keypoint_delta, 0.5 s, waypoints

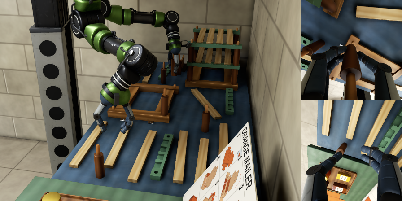R -117 526 922, -9 100 1, 98 8 20, 44, tips 0 -31 145, 12 30 146, -12 30 147. L 116 563 1560, 2 100 0, 20 0 -98, 20, tips 0 18 144, 12 -19 146, -12 -19 146. Base. Camera 688, 0 43 91, 100 0 0

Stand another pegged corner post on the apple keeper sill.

R450516465503499508496499486t500501500i500500500m500500500 L507538494497499509498501479t500482493i500518493m500517494 B500500500
